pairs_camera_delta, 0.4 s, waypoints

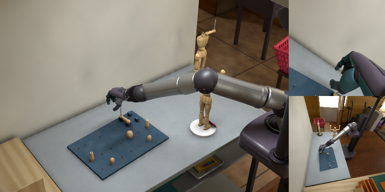R -157 45 2165, -31 64 71, -64 -69 34, 16, tips 15 25 124, 15 69 126, 6 43 74, -10 40 66, -21 39 59. Base. Camera 1517, 0 -79 -61

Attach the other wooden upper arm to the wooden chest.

position x=+20 y=-1 z=-2 rotation rx=-11.1 ry=+17.9 rz=+18.8 grip=-1 thumb thumb_x=+0 thumb_y=+1 thumb_z=+0 index index_x=+0 index_y=+0 index_z=+0 middle middle_x=+0 middle_y=+0 middle_z=+0 ring ring_x=+0 ring_y=+0 ring_z=+0 little little_x=+0 little_y=+0 little_z=+0 | base forward=+0 left=+0 turn_left=+0.0
